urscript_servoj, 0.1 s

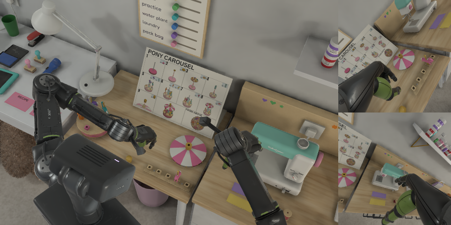R joints 109 38 -74 106 -103 98 -115, 484 -130 361, 0 0 -100, 100 0 0, 96, tips 15 -12 123, 21 106 124, 4 106 125, -13 107 122, -28 104 102. L joints 103 64 -118 137 44 -64 80, 399 207 106, 0 0 -100, -99 11 0, 7, tips 15 -31 125, 16 -62 125, 6 -43 74, -10 -40 66, -21 -39 60. Torso joints 357. Base. Camera -112 -392 1329, 45 43 -78, 72 -70 3
servoj([1.8986, 0.6655, -1.2991, 1.8444, -1.7928, 1.7057, -2.0119]) # right
rq_move(0) # right
set_thumb([0.015, -0.012, 0.123]) # right
set_index([0.021, 0.106, 0.124]) # right
set_middle([0.004, 0.106, 0.125]) # right
set_ring([-0.013, 0.107, 0.122]) # right
set_little([-0.028, 0.104, 0.102]) # right
servoj([1.7959, 1.1211, -2.0522, 2.3945, 0.7697, -1.1126, 1.3968]) # left
rq_move(237) # left
set_thumb([0.015, -0.031, 0.125]) # left
set_index([0.016, -0.062, 0.125]) # left
set_middle([0.006, -0.043, 0.074]) # left
set_ring([-0.010, -0.040, 0.066]) # left
set_little([-0.021, -0.039, 0.060]) # left
set_torso([0.357])
set_base([0.000, 0.000, 0.0000])

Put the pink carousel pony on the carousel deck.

servoj([1.9014, 0.6649, -1.2974, 1.8414, -1.7900, 1.7073, -2.0138]) # right
servoj([1.7931, 0.9890, -2.0547, 2.3330, 0.8055, -0.9572, 1.2466]) # left
rq_move(238) # left
set_index([0.015, -0.062, 0.125]) # left
set_middle([0.006, -0.044, 0.074]) # left
set_ring([-0.010, -0.040, 0.065]) # left
set_torso([0.355])
set_base([0.000, 0.000, -0.0001])
